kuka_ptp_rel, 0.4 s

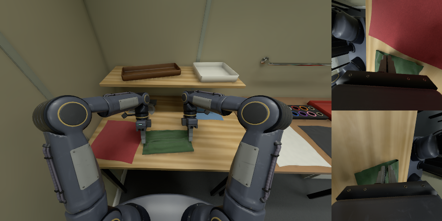R joints -9 38 8 83 -13 97 -67, 401 -133 32, -54 -3 -84, -84 -5 54, 8. L joints -12 36 5 87 -8 94 -62, 386 118 31, -54 -3 -84, 84 5 -54, 2. Torso joints 309. Base. Head 0 42. Camera 57 0 550, 74 0 -67, 0 -100 0

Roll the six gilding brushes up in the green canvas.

R: PTP_REL {A1 0.02, A2 0.03, A3 -0.01, A4 0.07, A5 -0.01, A6 -0.10, A7 0.00}
R: GRIP(13.8)
L: GRIP(14.0)
